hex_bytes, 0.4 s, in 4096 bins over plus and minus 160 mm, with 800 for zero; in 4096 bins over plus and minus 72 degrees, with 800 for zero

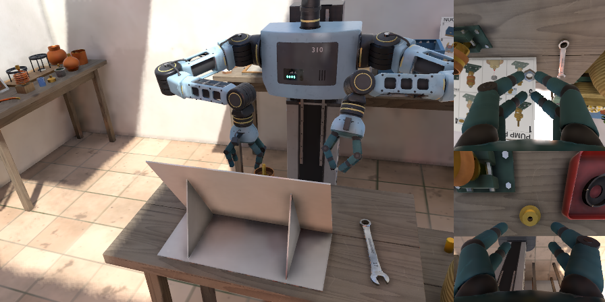R 5 627 1020, -1 100 -2, -94 0 33, 66, tips 19 -41 131, 19 41 131, -19 41 131, -19 -41 131. L 245 546 831, -31 82 -48, 89 8 -44, 14, tips 19 15 131, 19 -15 131, -19 -11 129, -19 10 129. Base. Camera 1503, -4 50 87, 100 9 0

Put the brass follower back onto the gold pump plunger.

7FA8028117FF7F580567F800800800800800800800800800800800800800800800800800800FFF8007F28008008117FD8008008008007F3801800800800
